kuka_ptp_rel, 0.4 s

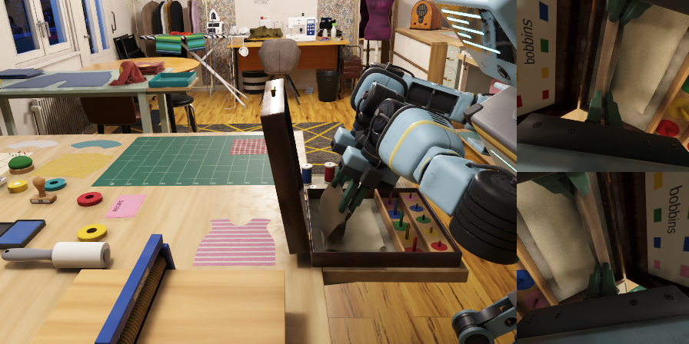R joints 141 20 -90 104 82 -89 -7, 540 -38 90, 42 -1 -91, 91 1 42, 2. L joints 136 28 -85 110 80 -92 -9, 534 80 87, 41 -1 -91, -91 0 -41, 7. Torso joints 294. Base. Camera 656 893 523, 7 -92 -40, -100 -6 -3

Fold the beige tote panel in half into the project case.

R: PTP_REL {A1 -0.44, A2 0.92, A3 -1.51, A4 5.73, A5 -2.92, A6 1.16, A7 5.15}
R: GRIP(0.9)
L: PTP_REL {A1 -1.11, A2 0.97, A3 -1.05, A4 5.48, A5 -3.02, A6 0.30, A7 4.49}
L: GRIP(6.6)
SET_torso({t1 3.0})
